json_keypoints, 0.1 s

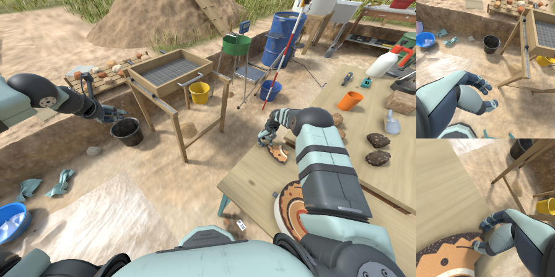R 551 -388 843, -38 -42 -82, 56 60 -57, 31, tips 12 17 104, 20 61 106, 5 62 105, -9 34 55. L 585 292 1110, 46 -64 -61, -26 -76 60, 22, tips 12 -22 104, 20 -56 105, 5 -56 105, -9 -34 55. Base. Head -6 52. Camera 130 -7 1491, 61 -6 -79, -10 -99 0
{"right": {"points": [596.8, -337.0, 941.7, 536.6, -403.3, 857.8, 565.4, -372.4, 828.5], "thumb": [12.0, 17.3, 104.0], "index": [19.9, 60.9, 105.5], "middle": [5.4, 61.7, 105.4], "ring": [-8.5, 34.1, 55.1]}, "left": {"points": [529.0, 369.4, 1182.7, 579.3, 276.6, 1121.9, 590.2, 308.1, 1097.1], "thumb": [12.4, -22.0, 104.5], "index": [19.7, -56.4, 105.3], "middle": [4.8, -56.1, 104.8], "ring": [-8.8, -33.6, 55.4]}, "base": [0.0, 0.0, 0.000], "head": [-0.103, 0.906]}

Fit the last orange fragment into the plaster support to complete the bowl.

{"right": {"points": [591.6, -343.1, 940.9, 531.1, -409.7, 857.3, 560.4, -378.3, 827.4], "thumb": [12.2, 17.1, 104.1], "index": [20.0, 62.6, 105.6], "middle": [5.4, 62.1, 105.0], "ring": [-8.5, 33.9, 54.7]}, "left": {"points": [529.1, 369.2, 1182.8, 579.4, 276.5, 1121.9, 590.4, 308.1, 1097.2], "thumb": [12.3, -22.0, 104.4], "middle": [4.8, -55.6, 104.7], "ring": [-8.8, -33.6, 55.5]}, "base": [-0.1, 0.0, 0.000], "head": [-0.101, 0.904]}
